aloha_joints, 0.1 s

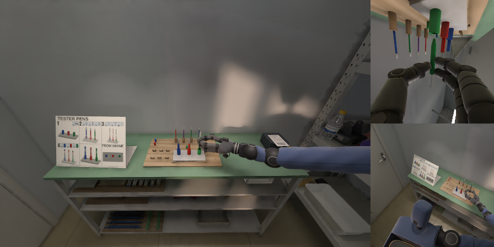R joints 86 79 -118 125 19 4 -19, 718 -254 998, 66 74 -11, -75 67 0, 6, tips 0 -14 176, 15 14 178, -15 15 178. Torso joints 661. Head -13 32. Camera 141 -28 1499, 83 -18 -53, -22 -98 0
[1.499, 1.379, -2.061, 2.180, 0.324, 0.070, -0.340, 0.04, 0.000, -0.014, 0.176, 0.015, 0.014, 0.178, -0.015, 0.015, 0.178, 0.661, -0.219, 0.556]

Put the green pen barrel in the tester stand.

[1.488, 1.373, -2.062, 2.170, 0.315, 0.069, -0.345, 0.00, 0.000, -0.004, 0.172, 0.015, 0.005, 0.174, -0.015, 0.006, 0.174, 0.661, -0.219, 0.556]
